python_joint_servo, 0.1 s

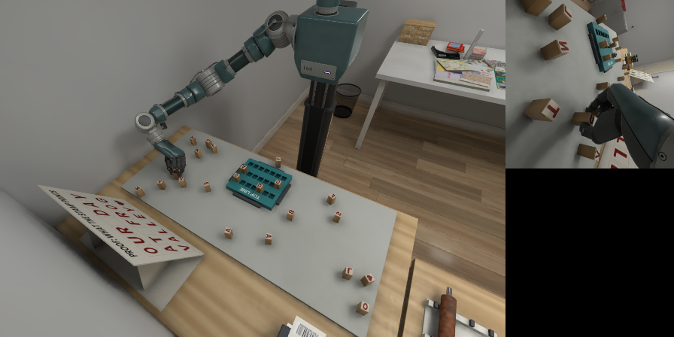R joints 43 43 -27 47 94 -89 -136, 589 -351 870, 42 17 -89, -37 93 0, 10, tips 15 28 125, 16 63 126, 6 43 74, -10 40 66, -22 39 60. Torso joints 765. Base. Camera 949 267 1572, -56 -38 -74, -52 85 -4
arm.servo_j([0.758, 0.748, -0.477, 0.824, 1.637, -1.551, -2.375])
arm.gripper.move(0.010)
arm.move_thumb(0.015, 0.028, 0.125)
arm.move_index(0.016, 0.063, 0.126)
arm.move_middle(0.006, 0.043, 0.074)
arm.move_ring(-0.010, 0.040, 0.066)
arm.move_little(-0.022, 0.039, 0.060)
torso.move(0.765)
base.move(0.000, 0.000, 0.000)

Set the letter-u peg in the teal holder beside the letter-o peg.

arm.gripper.move(0.004)
arm.move_thumb(0.015, 0.032, 0.125)
arm.move_index(0.016, 0.059, 0.126)
arm.move_little(-0.021, 0.039, 0.059)
